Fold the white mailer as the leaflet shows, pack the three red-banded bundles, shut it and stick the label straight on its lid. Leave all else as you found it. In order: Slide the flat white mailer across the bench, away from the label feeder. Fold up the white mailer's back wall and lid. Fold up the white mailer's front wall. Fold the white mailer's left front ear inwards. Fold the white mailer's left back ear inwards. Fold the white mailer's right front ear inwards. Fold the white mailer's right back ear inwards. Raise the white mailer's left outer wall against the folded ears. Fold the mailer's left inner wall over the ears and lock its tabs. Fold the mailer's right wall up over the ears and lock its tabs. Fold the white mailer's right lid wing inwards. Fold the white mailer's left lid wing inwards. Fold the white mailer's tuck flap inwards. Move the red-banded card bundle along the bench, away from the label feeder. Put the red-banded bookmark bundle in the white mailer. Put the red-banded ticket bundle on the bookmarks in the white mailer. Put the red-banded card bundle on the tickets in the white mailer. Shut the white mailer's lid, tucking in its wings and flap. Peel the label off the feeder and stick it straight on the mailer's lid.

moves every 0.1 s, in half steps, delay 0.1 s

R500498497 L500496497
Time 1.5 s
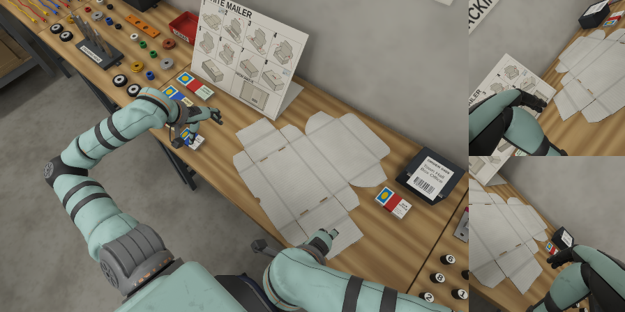C562 R526662273500600500578500562081t513490603i518589604m503590605e568594220 L466660353500600500422500438081t513510603i518411604m503411605e383646319

R499490496e492484497 L499490496e496484498
R499474496501500499500e478450488 L499474496501500499500e487454493
R497458494e469428482 L496456496e486432491
R497448494e469424479 L496446493e489424494
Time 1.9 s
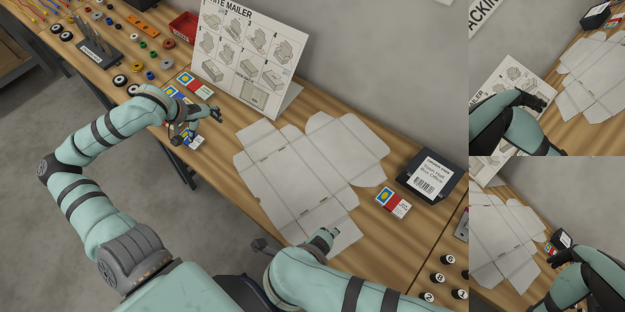C562 R527658273501600500578499562081t513490603i518589604m503590605e566589219 L466657353501600500422501438081t513510603i518411604m503411605e382642319

R499450496e475432482 L497450494e494432497
R501456499e479440487 L501456499e496438498
R503462500e479444489 L503460500e496440498
R503472500e482452495 L503472500e496448498
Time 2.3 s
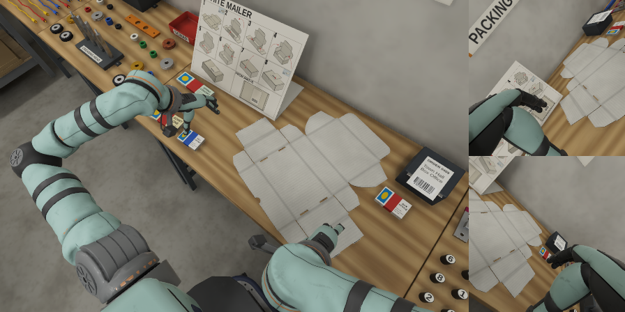C562 R526648272501600500578499562081t513490603i518589604m503590605e560573215 L466646353501600500422501438081t513510603i518411604m503411605e380626318

R501488499499500501500e487470501 Le499470499
L500496497500500500500
hold
hold
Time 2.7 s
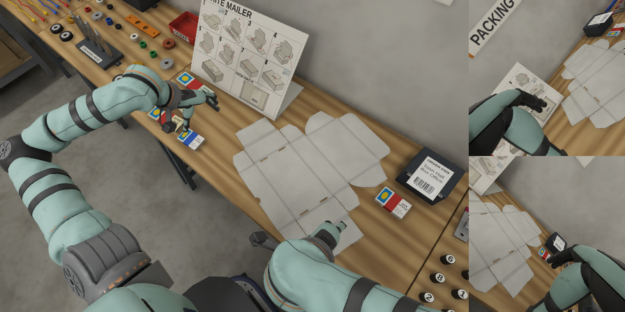C562 R526646273500600499578501563081t513490603i518589604m503590605e557566214 L466644353500600500422500438081t513510603i518411604m503411605e379619317

hold
B500501500
B499509504
B497522511
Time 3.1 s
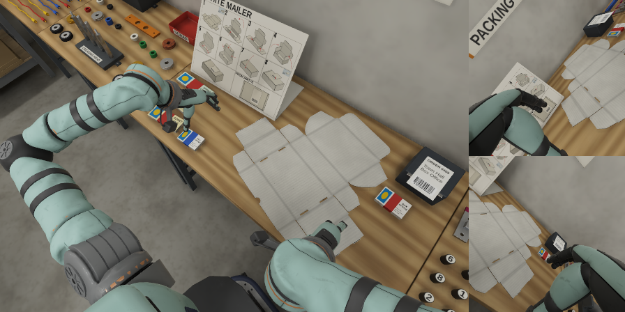C562 R526646273500600499578501563081t513490603i518589604m503590605e557566214 L466644353500600500422500438081t513510603i518411604m503411605e379619317

B495537518
B493547523
B492552526
B492551525
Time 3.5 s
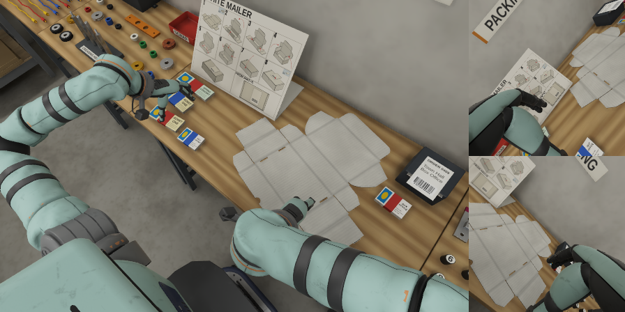C562 R510646288500600499574501567081t513490603i518589604m503590605e546566229 L445644365500600500426500433081t513510603i518411604m503411605e364620323

B494544522
L510490487501500502500 B496532516
B498517508
hold
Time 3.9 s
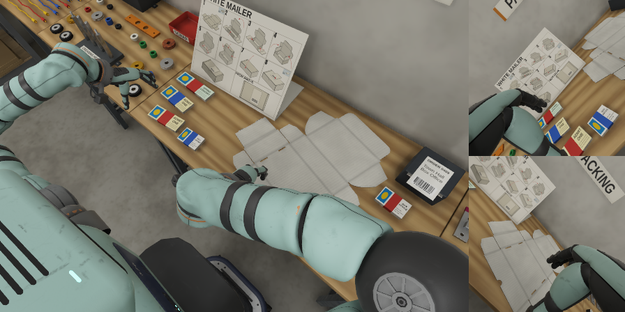C562 R491646303501600499570500571081t513490603i518589604m503590605e532566246 L422645376501600500430500429081t513510603i518411604m503411605e343619329

hold
hold
hold
hold
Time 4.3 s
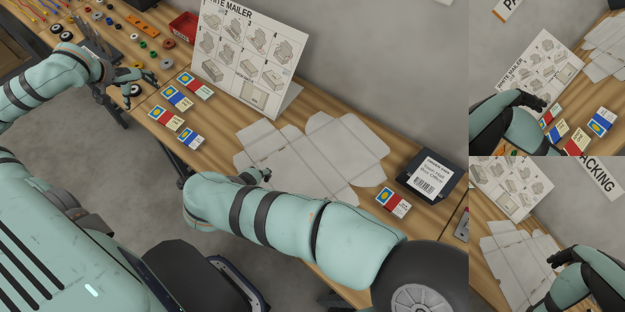C562 R494646302499600500570501571081t513490603i518589604m503590605e531566247 L424643374500600500430500429081t513510603i518411604m503411605e342619330

hold
hold
hold
hold
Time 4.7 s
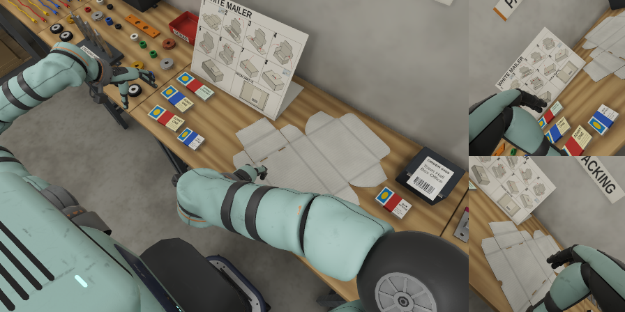C562 R492646303500600499570500571081t513490603i518589604m503590605e530566248 L423644376501600500430500429081t513510603i518411604m503411605e341619330

hold
E497511
E489536
E480567
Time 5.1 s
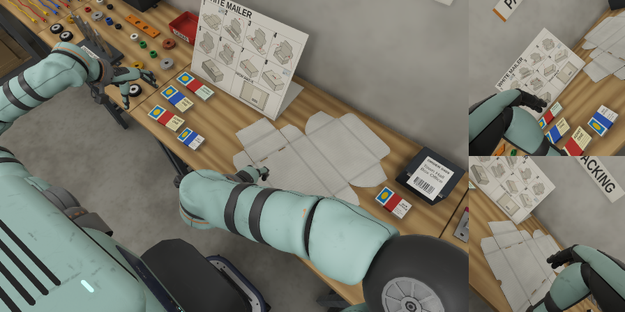C562 R493646303500600499570501571081t513490603i518589604m503590605e530566248 L423644375500600500430500429081t513510603i518411604m503411605e341619330

E473589
E472591
E479570
hold
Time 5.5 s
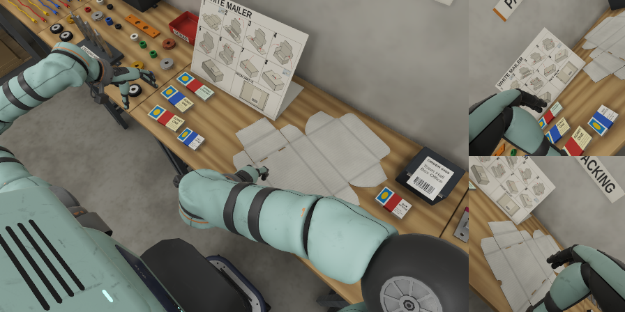C562 R493646303500600499570500571081t513490603i518589604m503590605e530566248 L423644375500600500430500429081t513510603i518411604m503411605e341619330

hold
hold
hold
hold
hold
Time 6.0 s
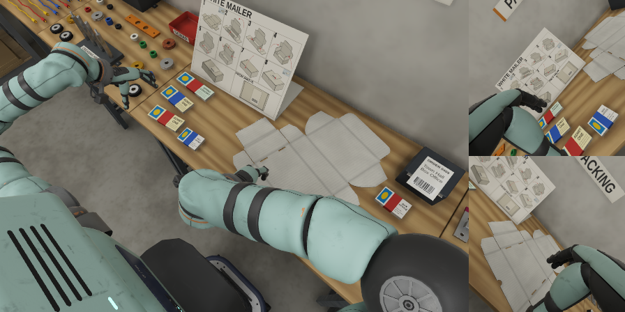C562 R492646303500600499570500571081t513490603i518589604m503590605e530566248 L423644375500600500430500429081t513510603i518411604m503411605e341619330

hold
R497498497
R492504497499500507500
R482512498497502517500e510516507
R470520498497506528500e514522509
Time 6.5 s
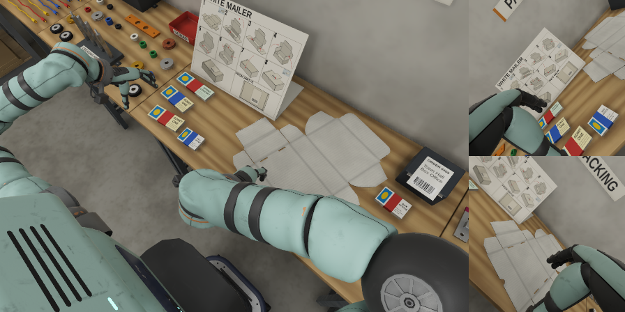C562 R491647303496600498570504571081t513490603i518589604m503590605e530567248 L423644375500600500430500429081t513510603i518411604m503411605e341619330

R453524498494508542500e520532511
R438528500491512554500e531546514
R424524499490516566500e531558517
R411516501487522581500e538568513
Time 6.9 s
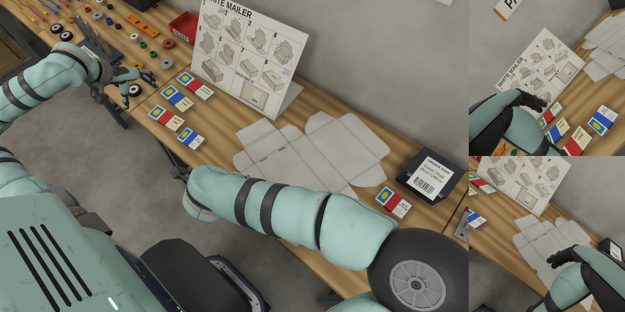C562 R478653303463593495570532564081t513490603i518589604m503590605e535574251 L423644375500600500430500429081t513510603i518411604m503411605e341619330

R404500508484530592500e542582512
R404478519479540605500e544594507
R412452530474548616500e544608502
R436430549468556624500e541622496
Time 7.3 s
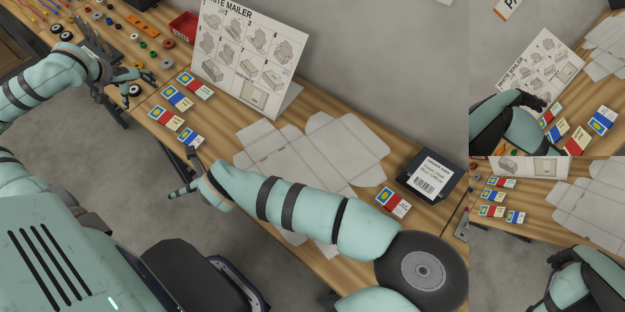C562 R456650307410545502541581541081t513490603i518589604m503590605e543590254 L423644375500600500430500429081t513510603i518411604m503411605e341619330

R471412571464566631500e535624488
R519406588458572637500e527630479
R570410600452574642500e520630472
R619432601449578645500
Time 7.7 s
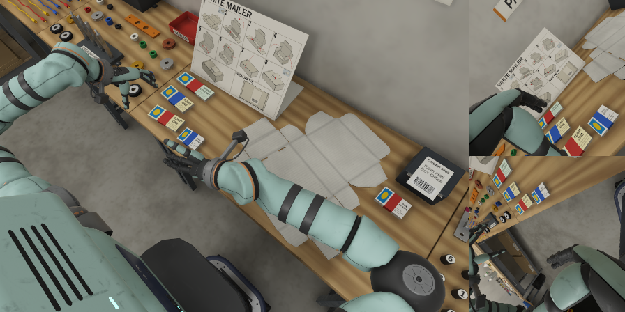C562 R454628325422461549461591512081t513490603i518589604m503590605e550616252 L423644375500600500430500429081t513510603i518411604m503411605e341619329

R659466593448580644500
R685508573449580642500e495610460
R696552548448580638500e488600459
R692590518448580633500e485590459
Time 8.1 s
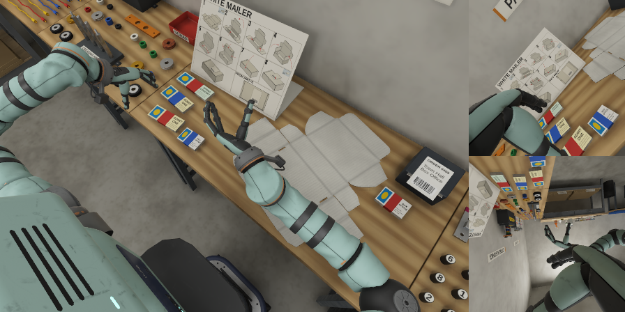C562 R492625346520456588407520531081t513490603i518589604m503590605e551639244 L423644375500600500430500429081t513510603i518411604m503411605e341619329

R678618487451580627500e482578462
R660632457454582621500e480568463
R638626435460582616500e482554467
R614610419467582611500e483544472
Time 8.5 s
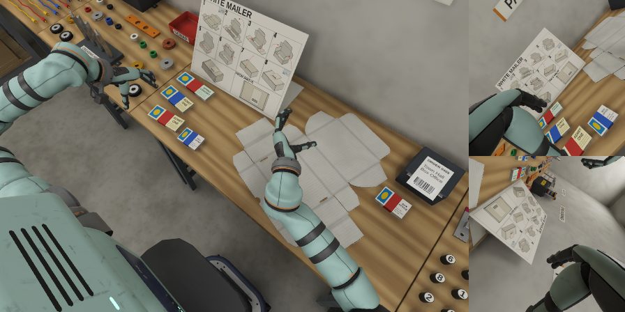C562 R532653341573535559451467581081t513490603i518589604m503590605e548656235 L423644375500600500430500429081t513510603i518411604m503411605e341619329

R593586409475582603500e486534477
R573562406482580593500e489526480
R560542407487576581500e492518483
R549524413491570568500e494514486
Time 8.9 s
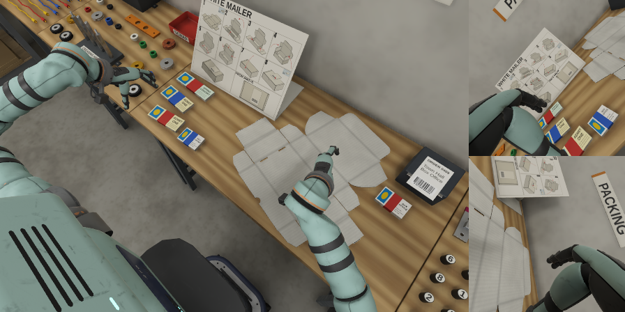C562 R549672320545589511529474592081t513490603i518589604m503590605e546664228 L423644375500600500430500429081t513510603i518411604m503411605e341619329

R540512421493564558500e497510489
R534504430493556547500e497508491
R529500438494548537500e497506491
R523498446497540528500e497506491
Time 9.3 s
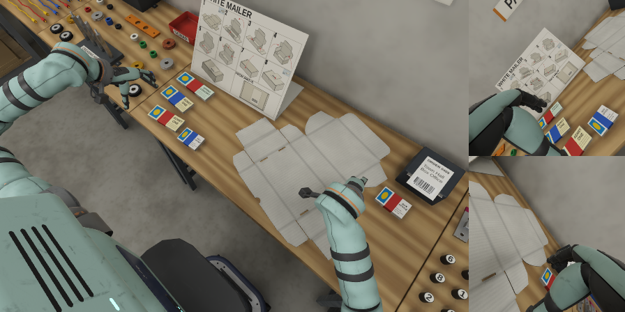C562 R557676304506600494572499569081t513490603i518589604m503590605e545666224 L423644375500600500430500429081t513510603i518411604m503411605e341619329

R520496455496532521500
R516494465497524514500
R512494475499516510500
R507496484500510506500
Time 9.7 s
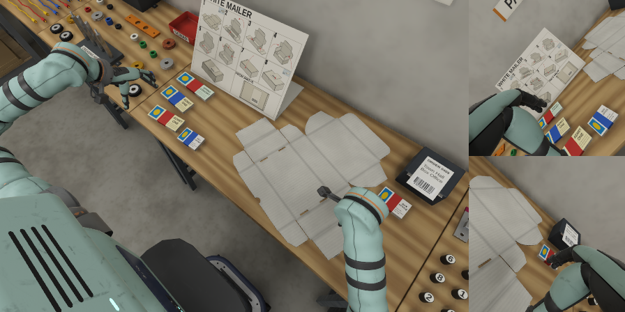C562 R560676295490599493585512552081t513490603i518589604m503590605e545668222 L423644375500600500430500429081t513510603i518411604m503411605e341619329

hold
hold
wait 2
R499496496
R499494493
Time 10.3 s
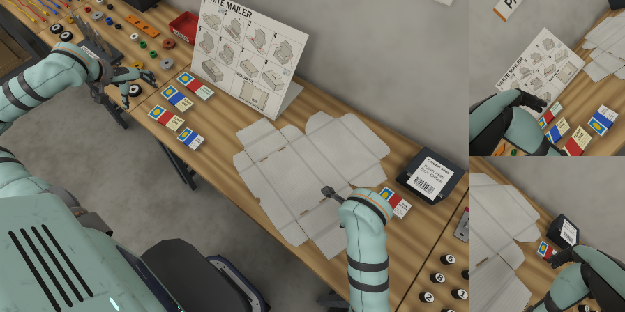C562 R561676294488599493586514549081t513490603i518589604m503590605e545668222 L423644375500600500430500429081t513510603i518411604m503411605e341619329

R500496494
hold
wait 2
L499496499
L494498506501498499500
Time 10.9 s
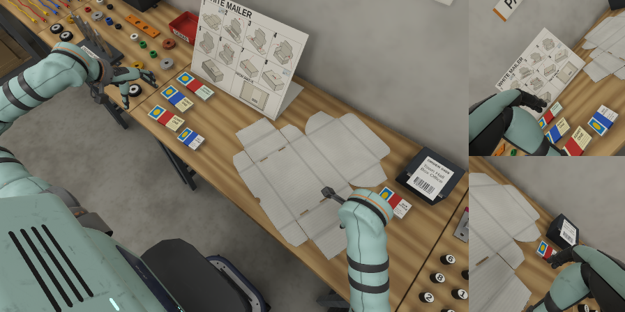C562 R561675294488599493586514549081t513490603i518589604m503590605e545668221 L423644375500600500430500429081t513510603i518411604m503411605e341619329

L487502518501492496500e499524501
L479508535501486493500e506546503
L474518551501484490500e510566504
L474534559499482490500e518582507
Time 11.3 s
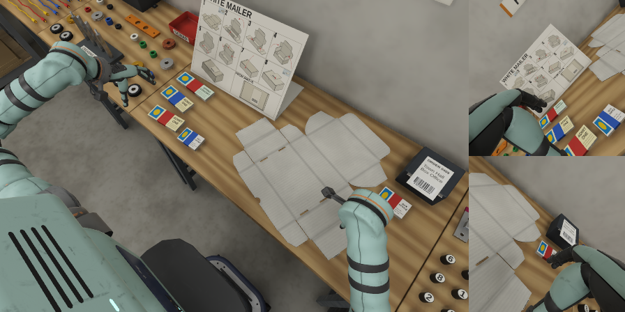C562 R561675294488599493586514549081t513490603i518589604m503590605e545668221 L420645380503600501434503425081t513510603i518411604m503411605e341625329

L485552562494482489500e537600514
L509572561492484489500e561614522
L543590553489490491500e585614529
L585598540484498496500e614608536
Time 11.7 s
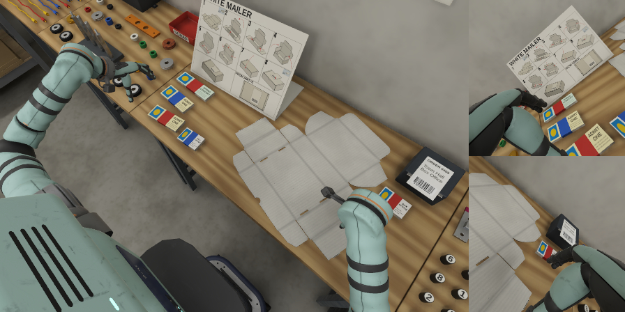C562 R560675294488599493586513549081t513490603i518589604m503590605e545668222 L418657394512599497444504417081t513510603i518411604m503411605e349646332

L629596522483508500500e643598539
L670582498486518503500e664578538
L697558475490526507500e675552532
L708530455497532511500e679526525
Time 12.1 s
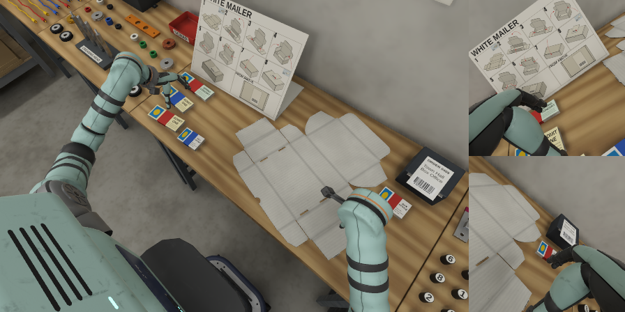C562 R560675294488599493586513549081t513490603i518589604m503590605e545668221 L444678399513598483440494420081t513510603i518411604m503411605e378666341

L704504436506536514500e672502515
L686482426510538516500e658486504
L658470426513534513500e636474495
L622466433514528511500e606472491
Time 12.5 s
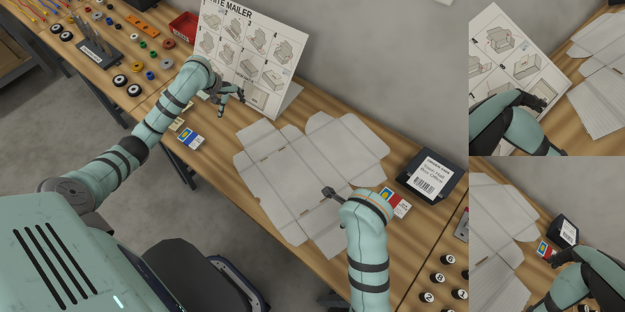C562 R561676294488599493586513549081t513490603i518589604m503590605e545668221 L487681388497598483422487438081t513510603i518411604m503411605e415667344

L585468447514520509500e578476491
L551478466510512504500e548484492
L521488485
L503496494500502500500
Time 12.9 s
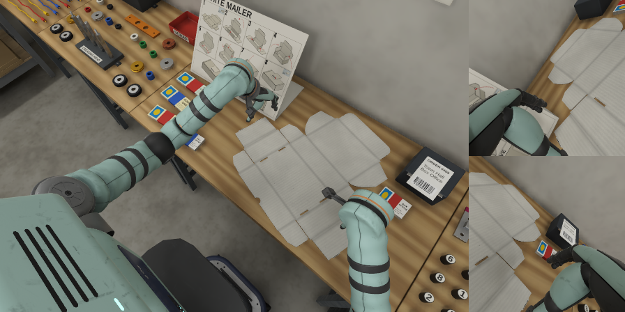C562 R561676294488599493586514549081t513490603i518589604m503590605e545668221 L508676377488599493415486450081t513510603i518411604m503411605e433662343

L496498499
hold
hold
hold
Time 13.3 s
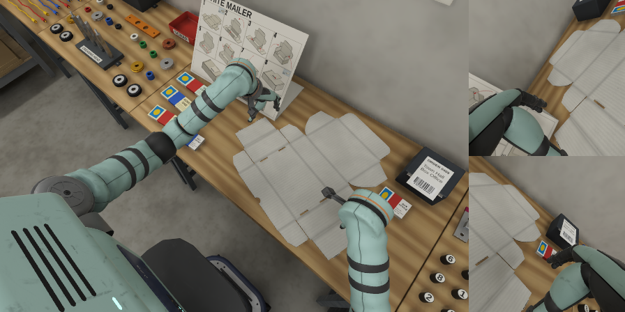C562 R561676294488599493586514549081t513490603i518589604m503590605e545668221 L508676376488599493414486451081t513510603i518411604m503411605e434662342

hold
L497494497
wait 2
R499498499 L499498499m500501500
R506510503t500506501i500494501m500494500 L507510504t500494501i500506501m500506500
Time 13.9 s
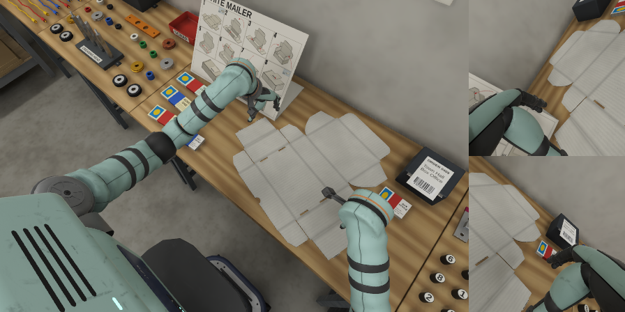C562 R561675294488599493586514549081t513490603i518589604m503590605e545668221 L508675376488599493414486451081t513510603i518411604m503411605e433662342

R513524507t500511501i500489501m500488500 L518522510t500489501i500511501m500512500
R517530509t500511501i500488501m500488500 L525526514501500499500t500489501i500512501m500512500
R518530507500500500500t500512500i500489500m500488500 L525526514t500488500i500511500m500512500
R514530506t500512500i500489500m500488500 L523528511t500489500i500511500m500512500
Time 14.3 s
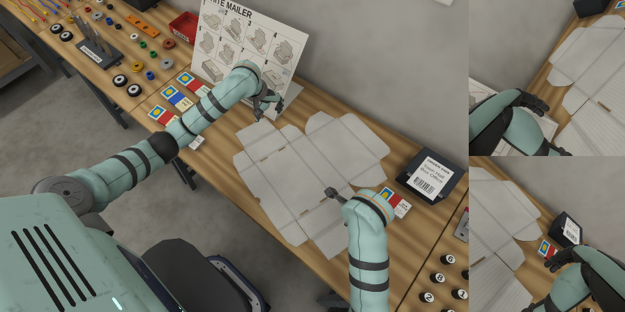C562 R564681296488599493586514549065t513500605i518577606m503578605e544669221 L512681379488599493414486451065t513500605i518423606m504422605e435661342

R510532504500498500500t500504500i500498500m500499500 L518532507t500496500i500502500m500501500
R504534501t500514499i500491499m500495499 L513534504t500486499i500509499m500505499
R500534500500500500500t500503500i500497500m500497500 L506536503t500496500i500503500m500503500
R499534499t500509499i500494499m500495499 L500538500t500491499i500507499m500505499
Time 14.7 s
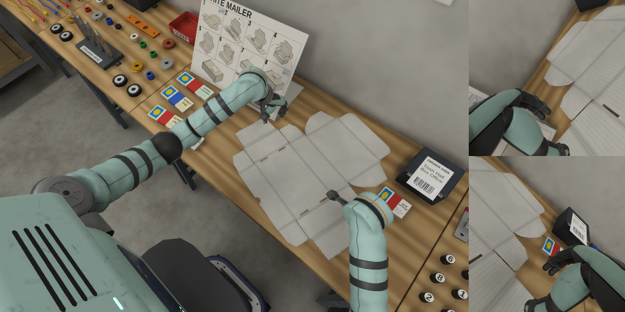C562 R566689297488599492585514550045t513512604i518568605m503571605e544670219 L516689381488599493414486451045t513488604i518432605m504429605e438660341

R499534499t500498500i500501500m500498500 L497536500t500502500i500499500m500502500
R499520499 L499522499
hold
Rt500498500 Lt500502500
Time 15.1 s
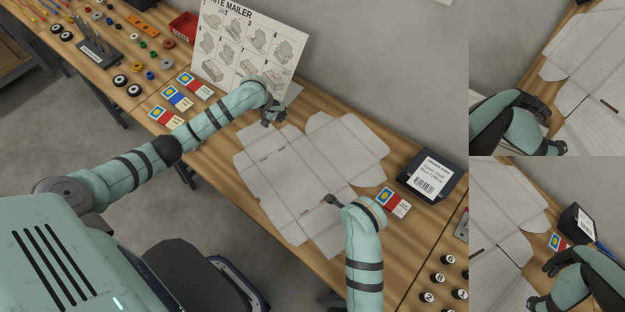C562 R566695297488599492585514550042t513513604i518567605m504568605e543672217 L517695381488599493414486451042t513487604i518433605m504433605e438662340

hold
hold
hold
R497496500
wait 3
R499522499 L497522497
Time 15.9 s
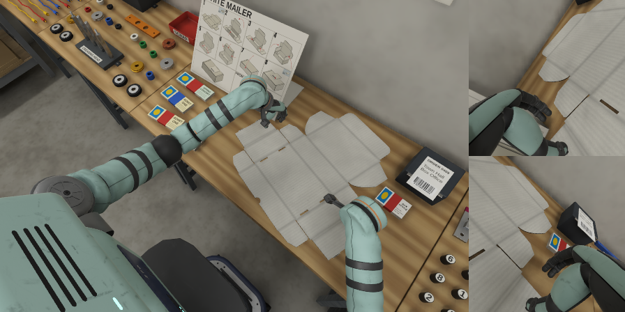C562 R566695297488599493586514550044t513511604i518568605m504568605e543672218 L517695381488599493414486451044t513489604i518432605m504433605e438662340

R499546499 L497546497
R499544499 L499544499
R499532499 L499532499
R497514497 L499516499
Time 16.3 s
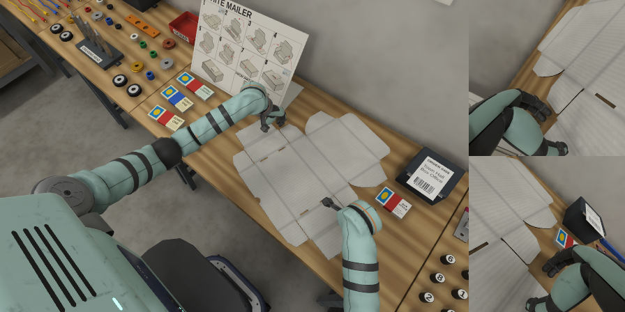C562 R566703297488599492586515550044t513511604i518568605m504568605e541673216 L517703381488599493414486451044t513489604i518432605m504433605e437664339

hold
R499508499
hold
R497506497 L496508499
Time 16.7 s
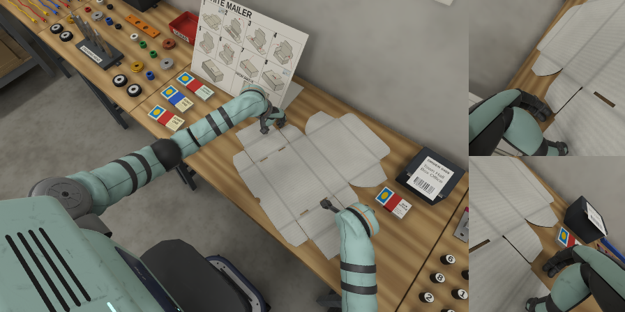C562 R566704297489599494586513550044t513511604i518568605m504568605e541674216 L517704381489599494414488450043t513489604i517433605m504433605e437664338

R486502491i500499501 L484504493i501499501
R473500484 L473500487m500499501
R472500486499498501500i500496500 L468500481500498503500
R477500486499496501500i500494500 L465502479500494503500i500504500
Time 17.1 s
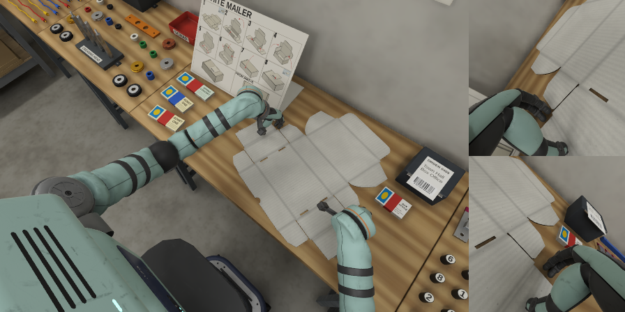C562 R563704295489599494586513550046t513511604i518571605m504568605e540675214 L514704379489599494414488450046t513489604i518429606m504432605e434667338

R479500484497492503500 L456502473497492503500i500505500
R476500481497490503500i500496500 L448502467497492503500i500505500
R475500480499490501500 L445502461500490503500i500504500m500501499
R473500479499490501500 L445502461500490503500i500503500
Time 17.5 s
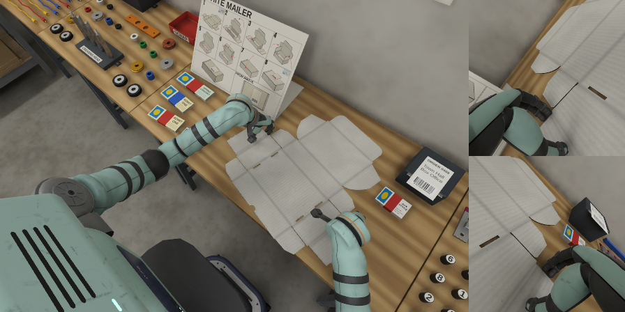C562 R558704292489599493582514555044t513511604i518567605m504568605e539676211 L505704373490599493417488445044t513489604i518432606m504431605e426673335

R473500479499490501500 L447502460497490503500
R475500480499490501500 L445502459497490503500i499503500
R476500479499490501500 L447502457499490501500
R478500477499490501500 L449502457500490503500m500500501
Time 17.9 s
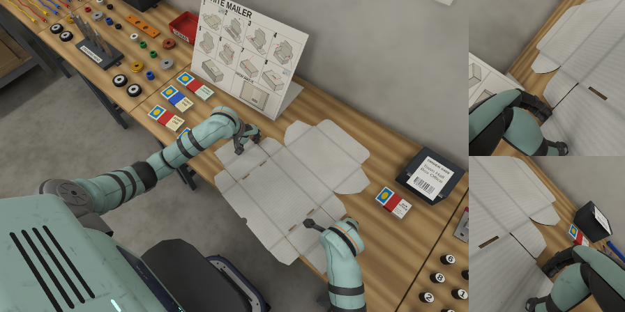C562 R553704288489599492578514561043t513511604i518567605m504568605e538678206 L494704365490599492422488439044t513489604i518433605m504433605e416681330

R478500477499490501500 L451502456499490504500i500502500
R478500477499490501500 L449502454497490503500
R476500476499490501500i500499500 L451502453499490501500
R478500477500490500500 L452502454499490501500
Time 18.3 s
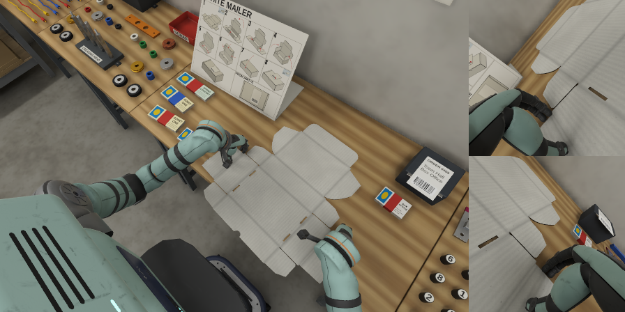C562 R549704283490599491573514566043t513511604i518566605m504568605e537679201 L483704355491599492426488433044t513489604i518433605m504432605e407686323

R482500481500492500500 L461502463497492503500i500501500
R486498486499494501500i500499500 L472502472499494504500
R492498491 L485502484
R497496497i500500501 L493498496
